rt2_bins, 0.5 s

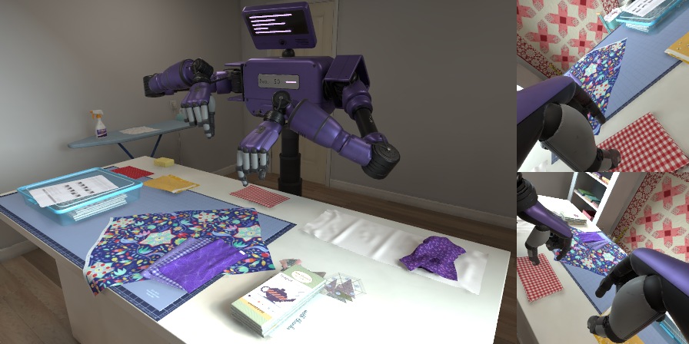R 581 -84 244, 0 18 -98, 88 46 8, 25, tips 26 46 218, 37 118 220, 2 76 129, -18 70 116, -38 68 104. L 630 219 96, 1 0 -100, -100 7 -1, 43, tips 27 -34 218, 27 -130 219, 11 -76 130, -17 -70 116, -37 -69 105. Camera 1711 1101 591, -74 -59 -32, -62 79 -2

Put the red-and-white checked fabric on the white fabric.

0 128 128 128 128 128 128 218 128 128 128 128 128 128 128 128 128 128 128 128 128 128 128 128 127 91 128 126 128 190 128 128 128 128 128 128 128 128 128 128 128 128 128 128 128
